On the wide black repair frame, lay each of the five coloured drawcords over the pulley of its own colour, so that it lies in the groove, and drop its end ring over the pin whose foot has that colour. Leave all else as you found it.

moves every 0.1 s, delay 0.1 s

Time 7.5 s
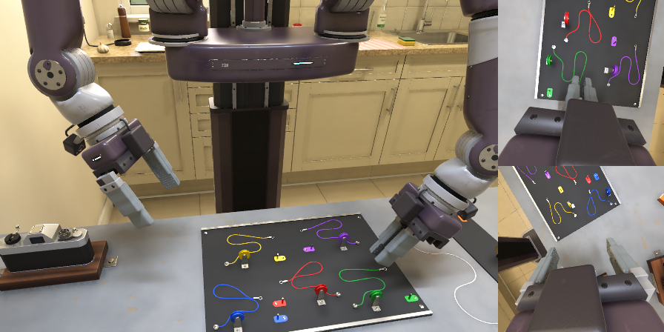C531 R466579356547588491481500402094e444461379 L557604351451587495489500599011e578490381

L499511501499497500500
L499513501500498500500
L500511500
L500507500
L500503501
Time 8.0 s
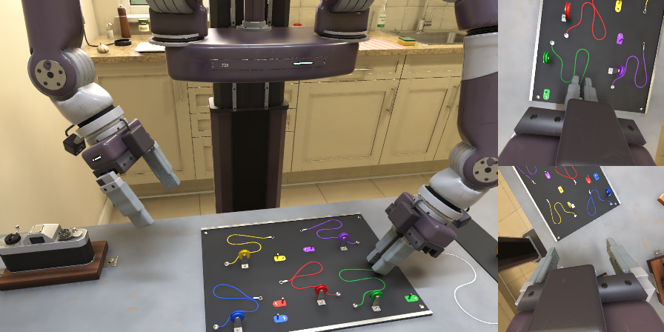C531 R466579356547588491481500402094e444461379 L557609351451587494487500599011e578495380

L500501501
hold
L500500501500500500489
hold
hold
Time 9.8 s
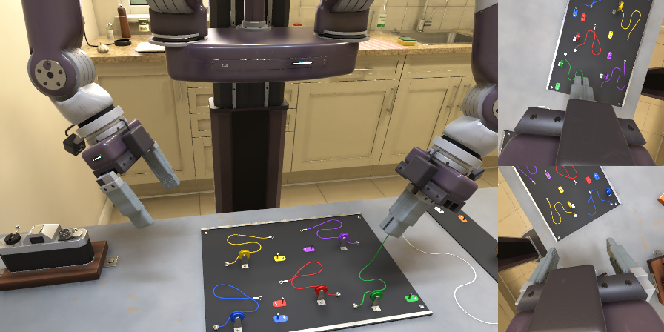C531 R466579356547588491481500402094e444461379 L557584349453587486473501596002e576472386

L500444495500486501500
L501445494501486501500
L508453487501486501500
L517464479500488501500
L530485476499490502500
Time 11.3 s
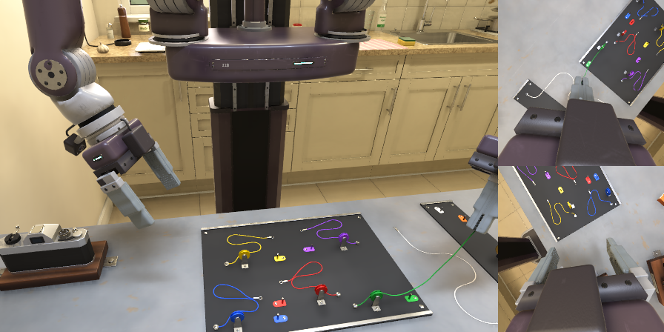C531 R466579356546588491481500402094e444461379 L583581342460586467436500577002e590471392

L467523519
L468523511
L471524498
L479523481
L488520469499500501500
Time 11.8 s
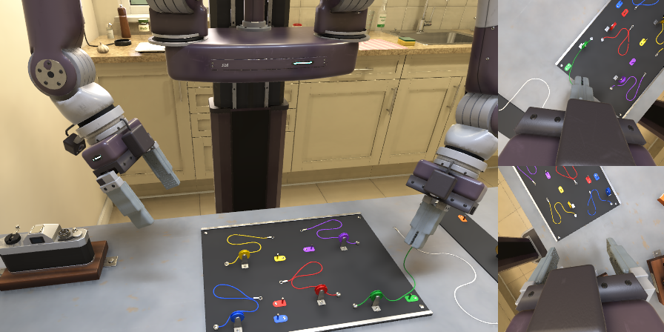C531 R466579356547588491481500402094e444461379 L567595348461587469437500577002e582479387

L493515469
L496511476
L498509484
L499508490499499500500
L500505495
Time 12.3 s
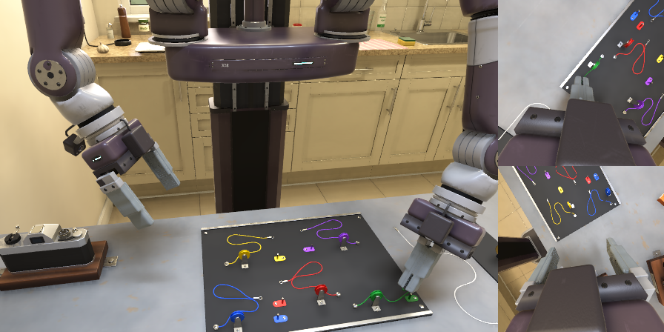C531 R466579356547588491481500402094e444461379 L563604334460586468437499577002e578491381

L500504499
hold
hold
R500499501
L500499501
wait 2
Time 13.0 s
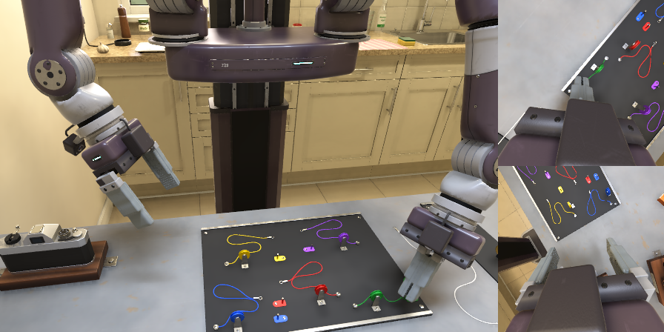C531 R466579356547588491481500402094e444461379 L563606333461586467436500577002e577493380

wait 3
L500500501
L500502502
L500502502
L500502501
L500502501
L500502501
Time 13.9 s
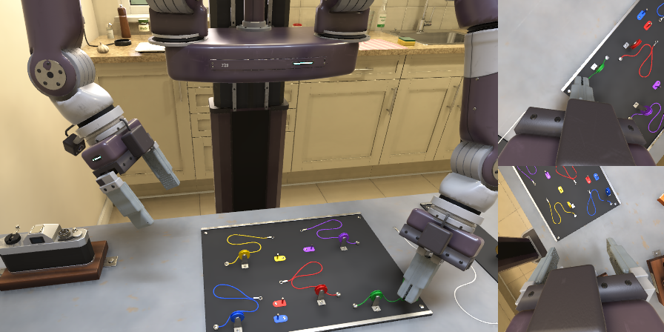C531 R466579356547588491481500402094e444461379 L563607333460586468436500577002e577494380

hold
hold
hold
L500501501
L500503501500500500510
L500502501500500500509
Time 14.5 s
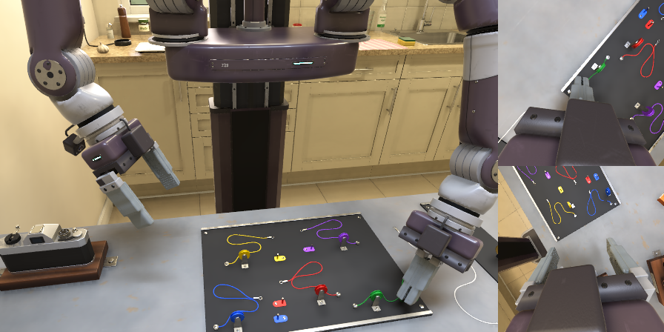C531 R466579356547588491481500402094e444461379 L563608333461586467436500577002e577495380

hold
hold
hold
hold
hold
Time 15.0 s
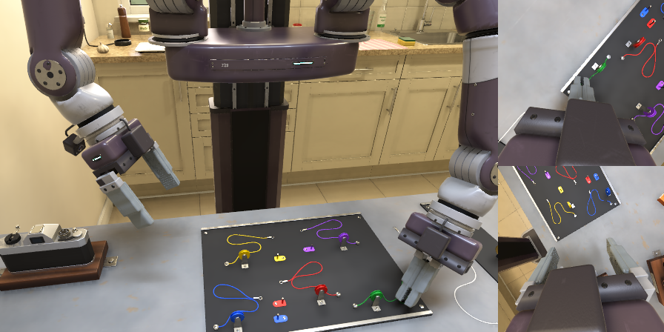C531 R466579356547588491481500402094e444461379 L563609333461586468436500577011e578496380

hold
hold
hold
L500498501
L500489501499501500500
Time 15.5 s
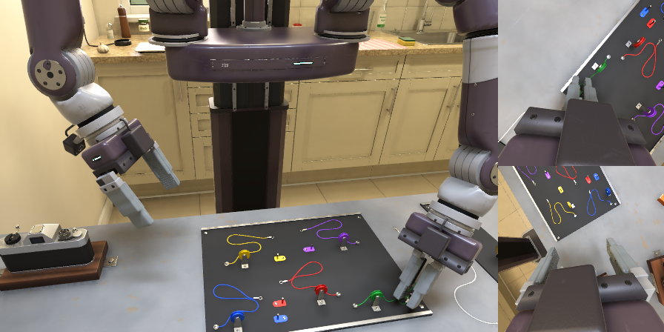C531 R466579356547588491481500402094e444461379 L563609333461586468436500577011e578496380

L498479503499503500500
L488473509500506500500
L476474517501508500500
L464484525501510500500
L457494530500511500500
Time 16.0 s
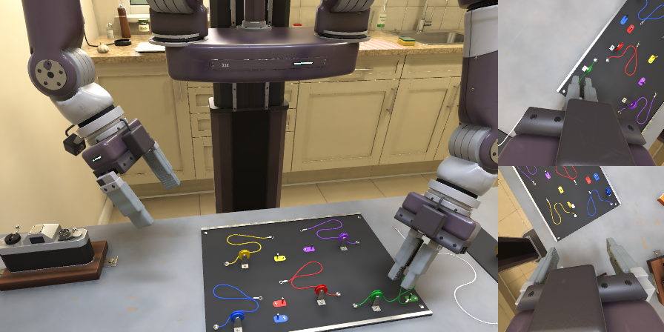C531 R466579356547588491481500402094e444461379 L558599336459586470442500581011e575486381

L454499532500511499500
L454499532501511499500
L454499532501512500500
L454500533500512500500
L454500533500511500500
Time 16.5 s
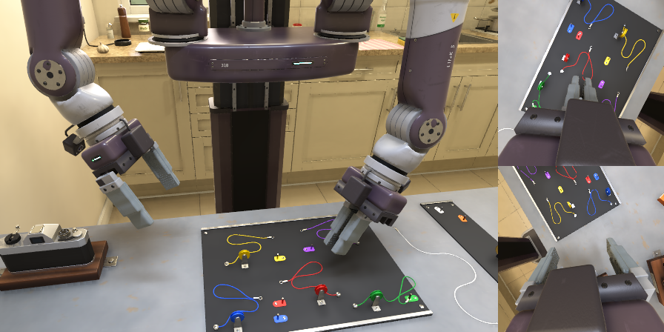C531 R466579356547588491481500402094e444461379 L534598352455587479459500591011e560481383

L454500533501511500500
L455502533501512500500
L459505530500511500500
L473512520500509501500
L488518510500507501500
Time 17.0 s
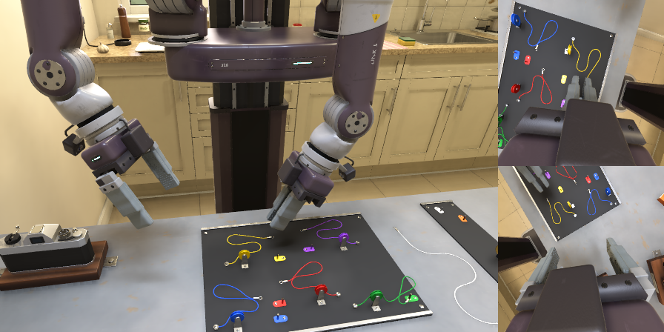C531 R466579356547588491481500402094e444461379 L511599368453588489478500598011e541480387

L498513503
hold
L501499500500500500500
L500499501
hold
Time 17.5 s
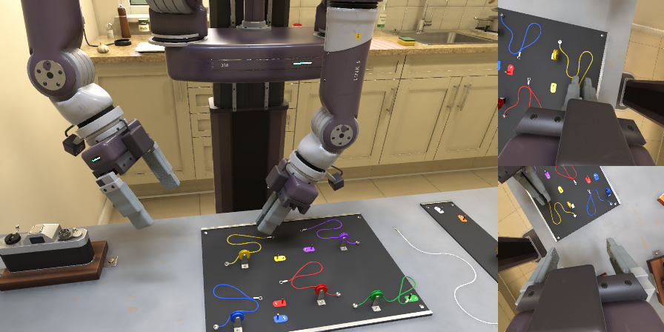C531 R466579356547588491481500402094e444461379 L508604370452587492484500599011e539485386

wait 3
L501499501
hold
hold
L502505501
L503511501
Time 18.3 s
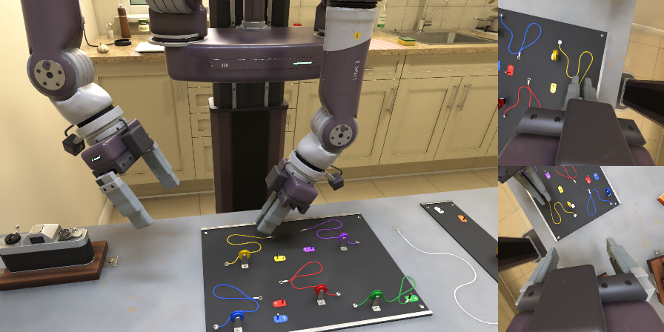C531 R466579356547588491481500402094e444461379 L508604370452587492484500599011e539485386

L502512501
L501510501
L501507502
L501503501
hold
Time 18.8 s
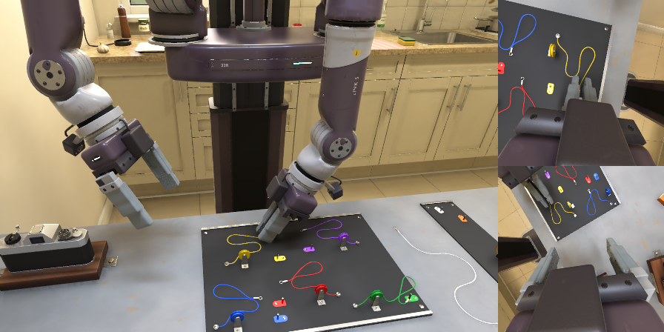C531 R466579356547588491481500402094e444461379 L508610370452587493484500599011e539491385

L501500501500500500489
hold
hold
hold
hold
hold
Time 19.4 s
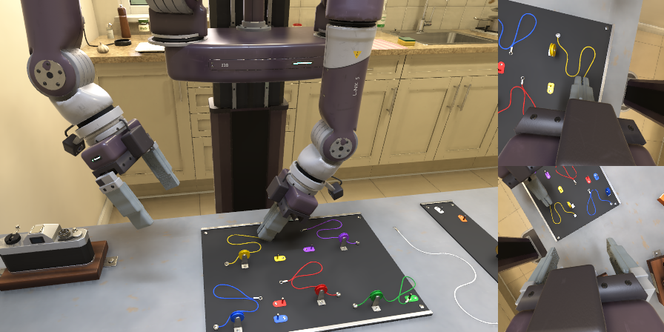C531 R466579356547588491481500402094e444461379 L509610370452587493484500599002e539491385

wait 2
L500489501
L500475501
L499459500
L499448500
L498442499501500500500
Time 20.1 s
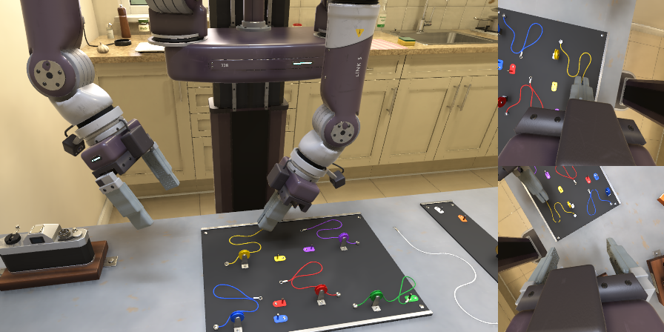C531 R466579356547588491481500402094e444461379 L508600370452588492484500599002e539482387

L497441499501499501500
L496442498
L496442498
L497442498501500500500
L500445496
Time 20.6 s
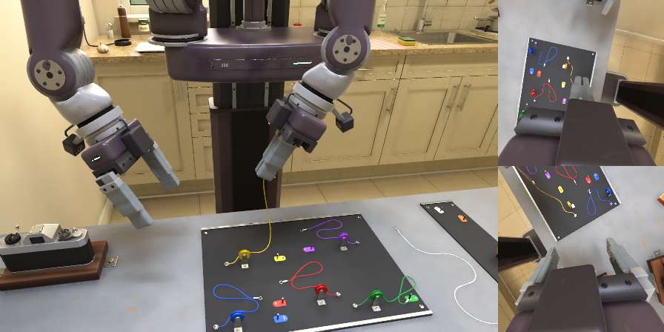C531 R466579356547588491481500402094e444461379 L507570368452587491482500598002e541454397

L511458484501499501500
L525477473
L539499477
L547516489
L548528501499499499500
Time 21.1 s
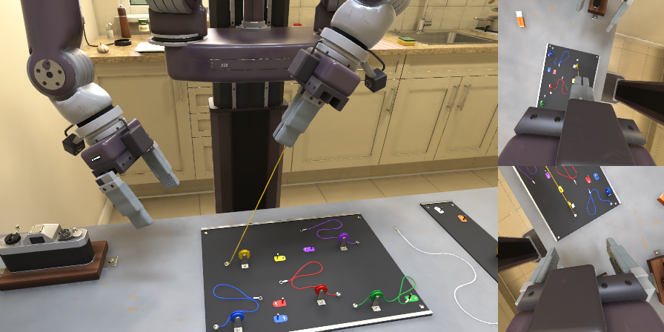C531 R465579356547588491481500402094e444461379 L516553359451587492481499598002e549445401

L544534507
L531540510
L516545511500500498500
L497546513
L483542516
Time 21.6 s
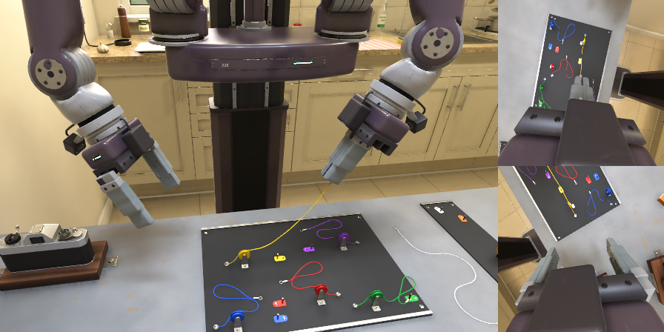C531 R466579356547588491481500402094e444461379 L534572362452587491481499598002e560457391

L472534519
L467528521
L465525518
L466525510
L473525492
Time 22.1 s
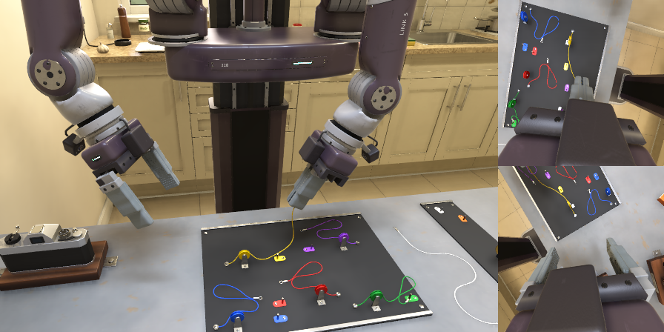C531 R466579356547588491481500402094e444461379 L520590370453588491481499598002e549471387

L482524476500500501500
L489520470500500502500
L493515473499499502500
L495511482
L497509490
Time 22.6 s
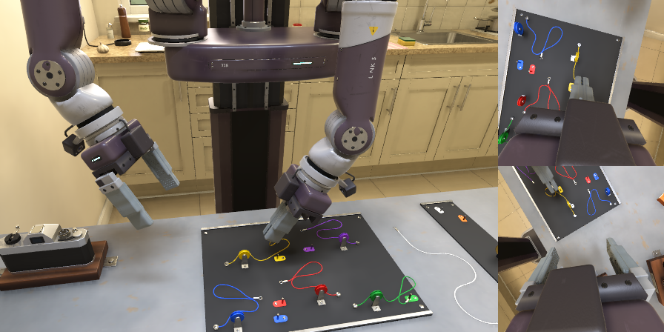C531 R466579356547588491481500402094e444461379 L511602359451587492481499598002e542485382

L499506495
L500504499
L500502500
hold
hold
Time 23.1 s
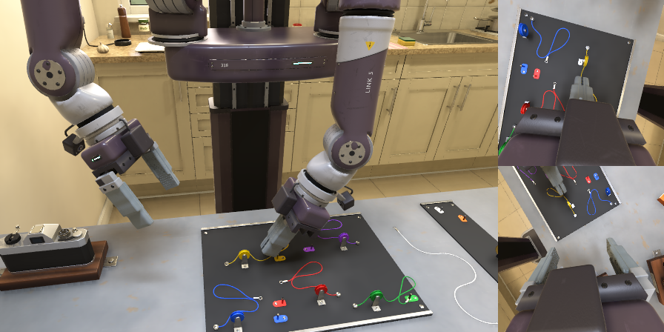C531 R466579356547588491481500402094e444461379 L510606356451587491480499598002e542489380

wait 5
L501500501
L502501501
L501502501
L501502501
L501501501
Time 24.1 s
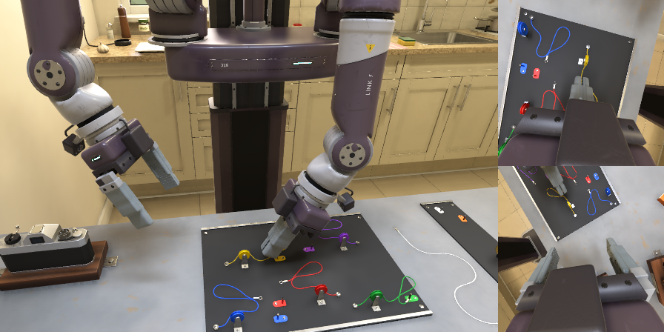C531 R466579356547588491481500402094e444461379 L510607356451587491480499598002e542490380

L501501501
hold
hold
hold
L500501501
L500502501500500500510
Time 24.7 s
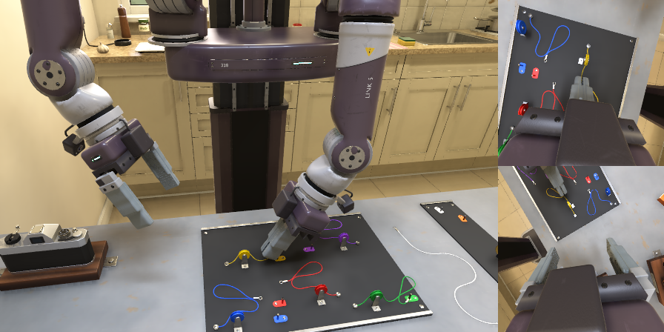C531 R466579356547588491481500402094e444461379 L510607356451587491480499598002e542490380

L501502501500500500509
L501500501
hold
hold
hold
L501491501500501500500
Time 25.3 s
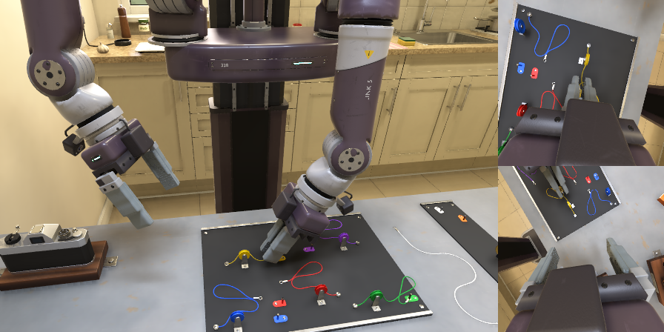C531 R466579356547588491481500402094e444461379 L510608356451587491480499598011e542491380

L500483500500502500503
L497475494499504501500
L493473486500506501494
L488480474500507501500
L485493465500508502500
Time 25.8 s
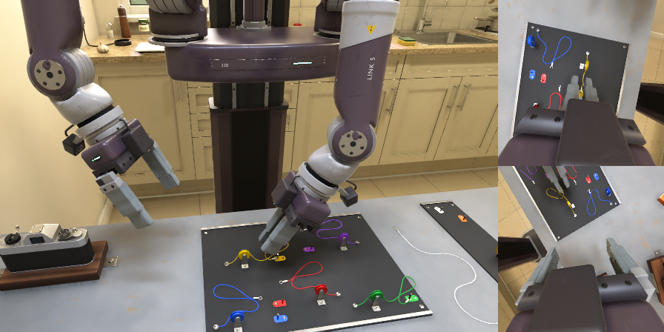C531 R466579356547588491481500402094e444461379 L508599353450587493486500599005e542484380

L484503463500509502500
L486508467500508502500
L492512481499506501500
L498515494499504501500
L500510500499502501500
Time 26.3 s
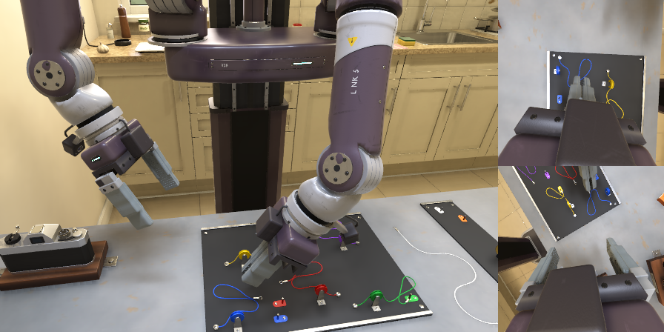C531 R466579356547588491481500402094e444461379 L501601337448586501500499600006e540495376

hold
hold
hold
hold
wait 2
L501500500500495500500
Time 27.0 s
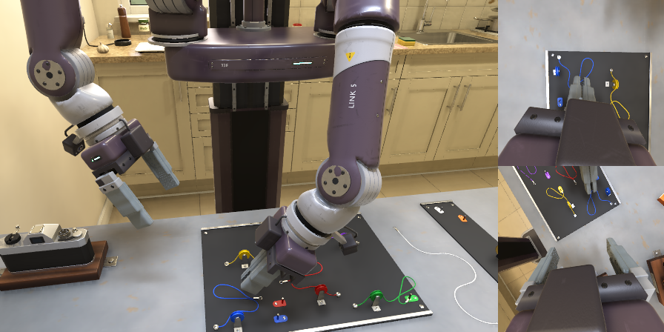C531 R466579356547588491481500402094e444461379 L501604336448585501502500600006e540499376

L501502499500490500500
L501504499500488500500
L502506500499488500500
L501508500499492500500
L501511501
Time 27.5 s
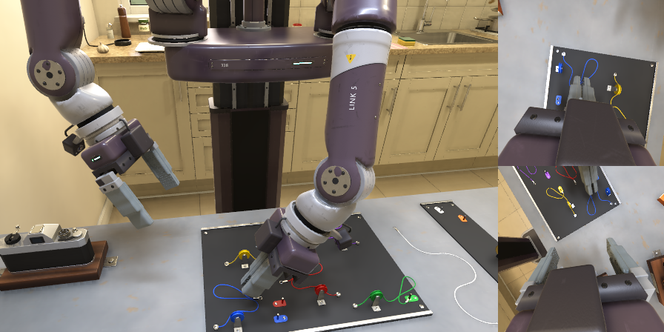C531 R466579356547588491481500402094e444461379 L501606335448585493486500599006e539498376

L501509501500499500500
L501505501
hold
hold
hold
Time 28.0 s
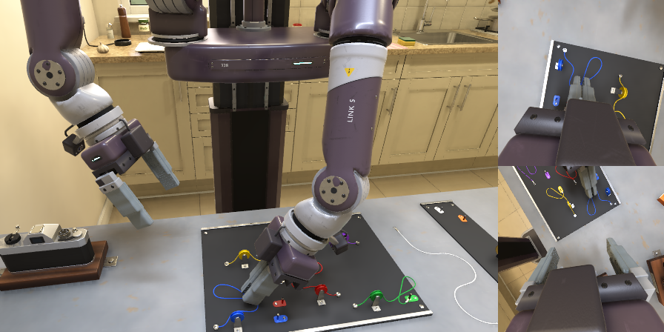C531 R466579356547588491481500402094e444461379 L501610335448585491483500599006e539501376

L501500501500500501494
hold
L501500501500500500500
hold
hold
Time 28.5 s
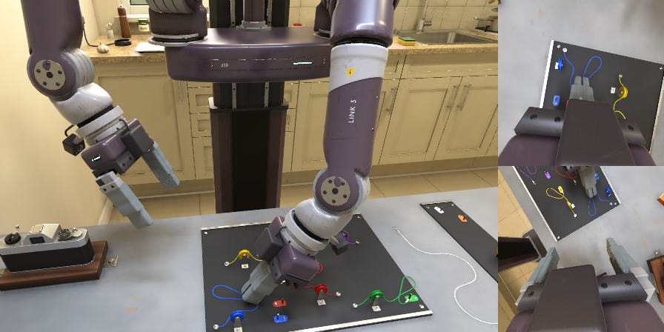C531 R466579356547588491481500402094e444461379 L501610335448585491483500599002e539501376

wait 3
L500492501
L500485501
L500481501
L501482502
L501488502
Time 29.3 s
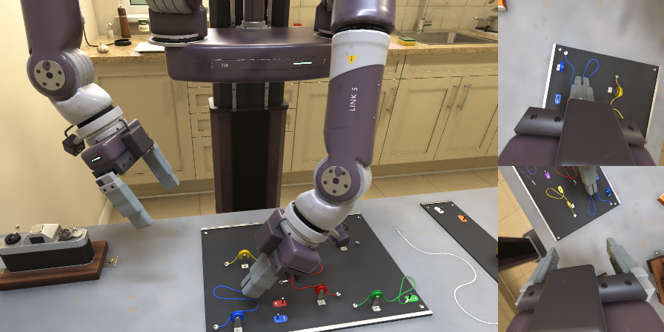C531 R466579356547588491481500402094e444461379 L501605335448585491483500598002e539497377

hold
hold
hold
L501488501
L501475501
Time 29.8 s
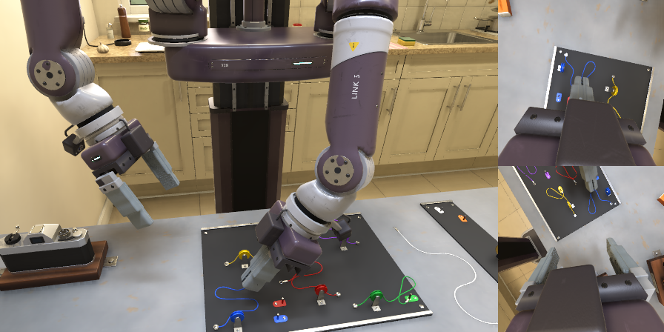C531 R466579356547588491481500402094e444461379 L501602335448585491483500599002e539494377

L501461502
L501451503500499500500
L502445503501498500500
L503444504501498500500
L504444504501498500500
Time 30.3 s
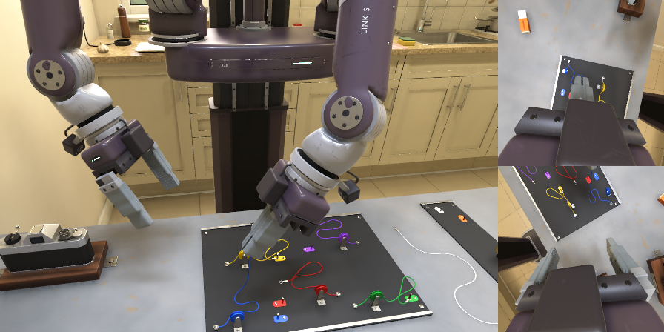C531 R466579356547588491481500402094e444461379 L502582336448585489481500598002e540476381

L505444503501498500500
L508446498501497500500
L513452493500497500500
L525473482
L536495475500499500500
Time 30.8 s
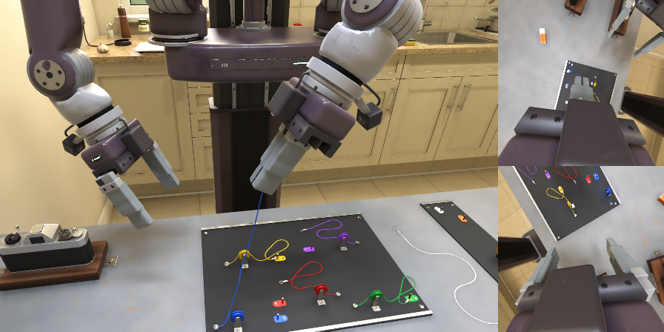C531 R466579356547588491481500402094e444461379 L505554335449585487475500597002e544456391

L545514483
L547524498500499500500
L545531506
L539535507500499499500
L524541500
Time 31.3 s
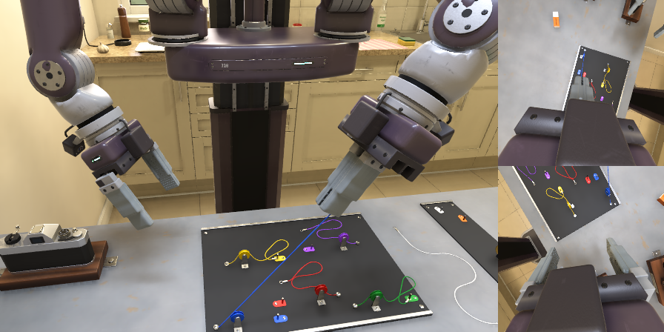C531 R466579356547588491481500402094e444461379 L527561329449585487474499597002e556462385

L506544491
L492542484499499500500
L483536479
L477529475499500501500
L474524474
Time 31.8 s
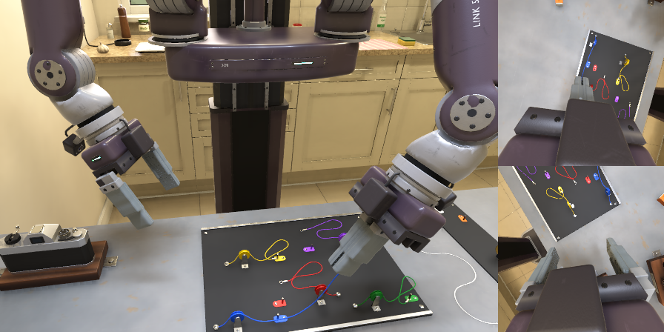C531 R466579356547588491481500402094e444461379 L529583323449585487474499596002e558482377

L471523479498499501500
L470524487498499501500
L472524505
L475522521
L480517526
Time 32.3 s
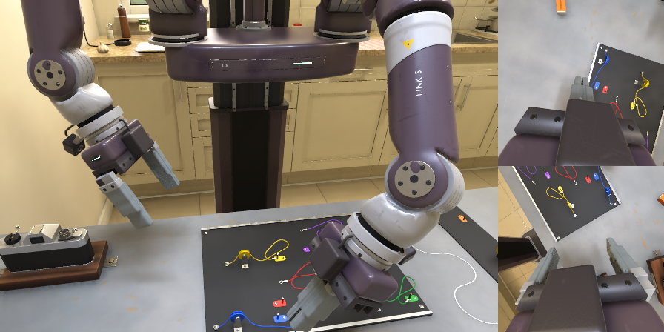C531 R466579356547588491481500402094e444461379 L515597316448584487474499597002e550500374

L486513524500500499500
L491511516
L494509510
L498506506
L500503503
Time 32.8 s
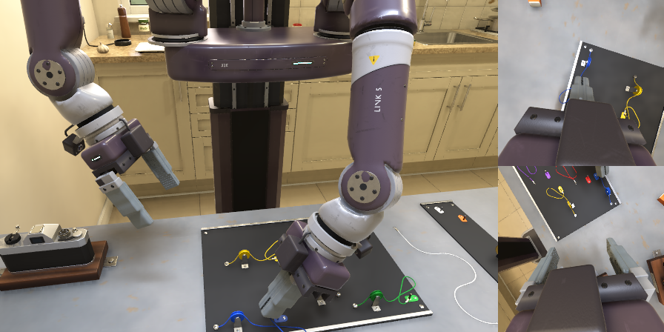C531 R466579356547588491481500402094e444461379 L508604325449585486474500596002e544500375

hold
hold
L500499501
hold
hold
L501499501
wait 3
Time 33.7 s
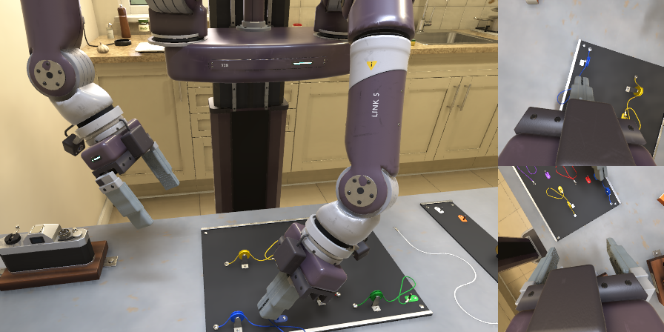C531 R466579356547588491481500402094e444461379 L508606326449585486474500597002e544501375

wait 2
L501500501
L501502501
L501502501
L500502501
L500502501
hold
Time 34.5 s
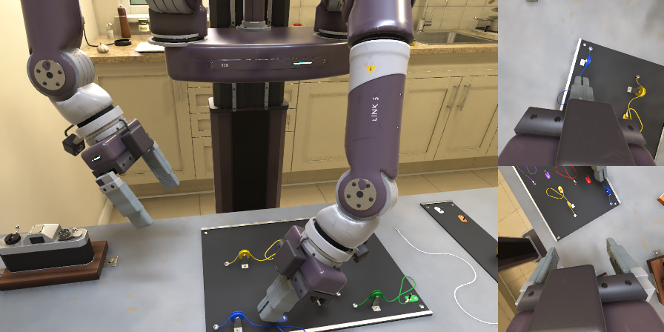C531 R466579356547588491481500402094e444461379 L508607326449585486474500597002e544502375

L501500501
hold
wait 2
L501500502
L501502502500500500510
L501502501500500500509
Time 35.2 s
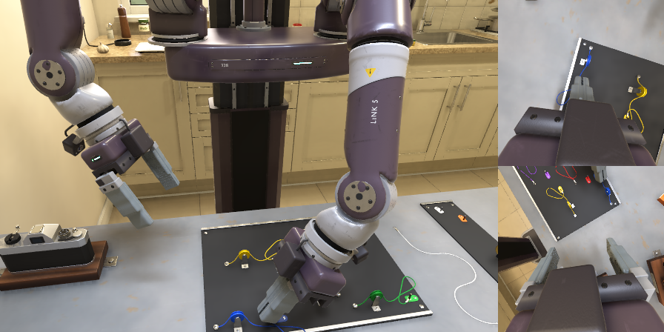C531 R466579356547588491481500402094e444461379 L508608326449585486474500597002e544503375

hold
hold
hold
hold
R510501504500498500460 L500487502
R520504507500496500460 L503475503500499500500
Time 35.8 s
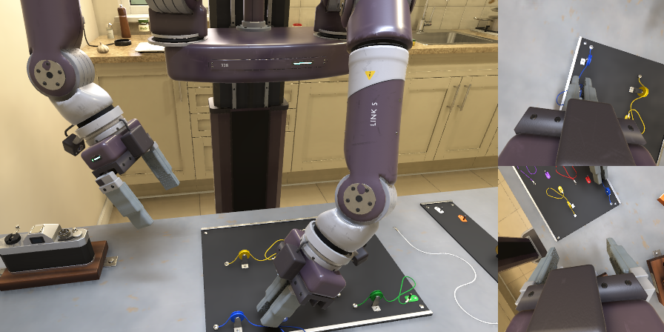C531 R466579356547588491481500402093e444461379 L508608326449585486474500597011e544504375

R533508511500494500460 L515469510500497500500
R543511515500492500460 L529470520501496499500
R548512517500491500460 L540476527501496499500
R550512517500491500487 L545483531501496499540
R549512517500490500500 L547488533501496499540
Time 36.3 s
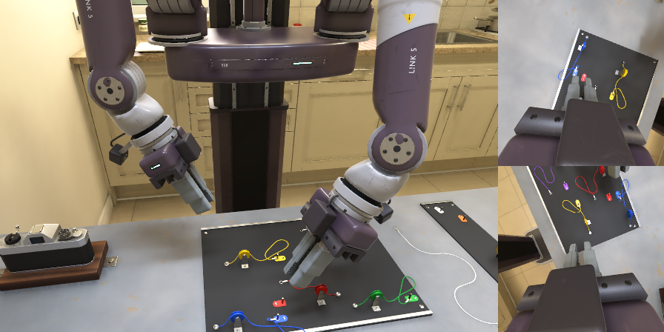C531 R485585362547588498495500400012e456465377 L520594334451585483468500595011e550486377

R549512517500490499500 L548489533501497499540
R549512517500491499500 L548488534501496498540
R549512517500491499500 L547488534502496498538
R548512517500490499500 L547489534502496499500
R548512517500490499500 L547489534501496499500
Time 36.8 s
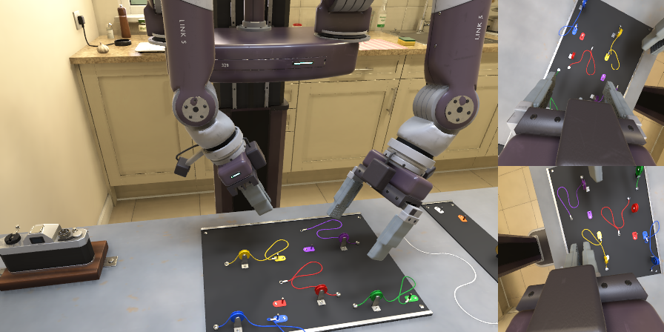C531 R511592371547588507512501401011e478471377 L545588350454587481461500592094e566474384

R548512516500491499500 L547489534501496498500
R545512515500491499500 L547488533501496498500
R533512512500493499500 L547488533501496499500
R520511508500495499500 L545489532502496499500
R508507504500497499500 L536491527502497498500
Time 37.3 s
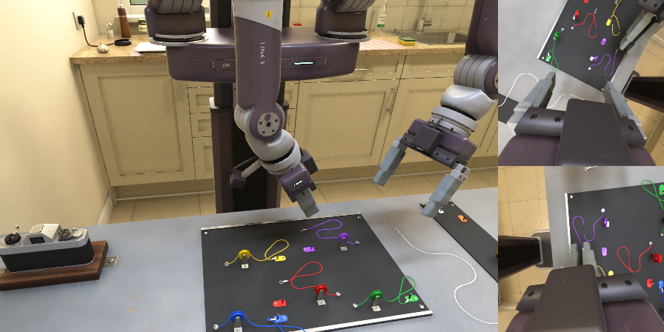C531 R532599378545588514527502404011e497479380 L570582367457587477454500589094e585465395

R502502501 L526493519501498498500
L513496511
hold
hold
hold
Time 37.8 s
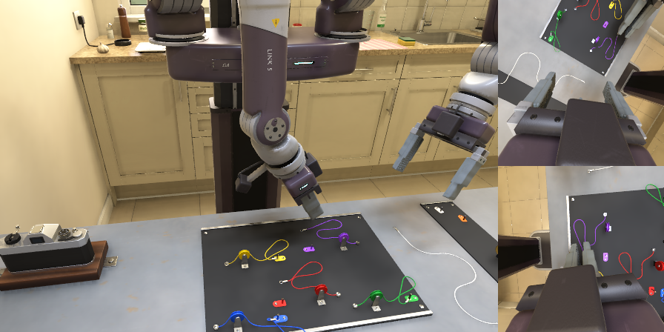C531 R533601378545588515529501404011e499481380 L579580374459588477451500587094e593462402

hold
hold
R498499501 L497499501
hold
hold
hold
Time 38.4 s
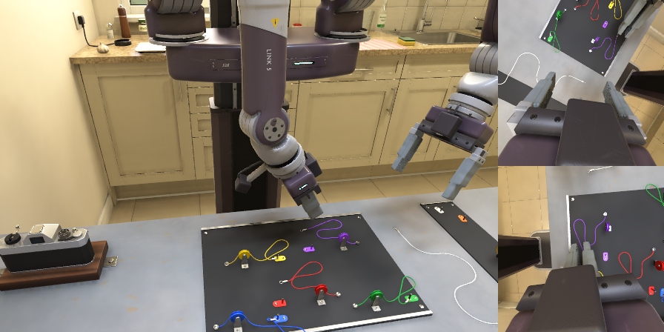C531 R533601378546588515529501404011e499481380 L579580374459588478452500587094e593462402

R497508501
R496516501
R496521501
R498521500499500500500
R499515501
